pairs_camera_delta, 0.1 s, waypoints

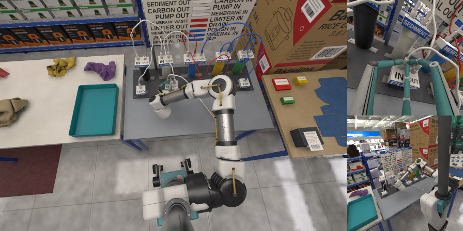R -39 -241 1026, 8 -73 67, 100 7 -4, 6, tips 0 -12 197, 8 7 197, 1 7 195. Base. Camera 1742, 0 -36 -93

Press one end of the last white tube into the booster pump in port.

position x=+3 y=+3 z=+11 rotation rx=-1.1 ry=+0.3 rz=-0.1 grip=+48 thumb thumb_x=+0 thumb_y=+35 thumb_z=-17 index index_x=-40 index_y=-26 index_z=-25 middle middle_x=+31 middle_y=-25 middle_z=-23 | base forward=+0 left=-1 turn_left=+0.0
